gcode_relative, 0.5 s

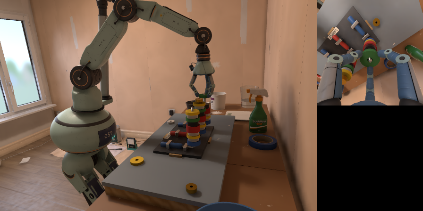R 530 119 992, 0 1 -100, 94 34 0, 43, tips 0 -30 146, 26 14 146, -26 15 146. Base. Camera 713 -818 1196, -39 88 -25, 92 38 -8

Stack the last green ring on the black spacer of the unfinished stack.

G91 G1 X-0.4 Y0.7 Z-28.9 A0.0 B0.0 C0.0 S48.2
M100 (thumb) 0.0 -7.7 1.6
M100 (index) 10.3 4.4 2.6
M100 (middle) -9.8 5.8 2.6
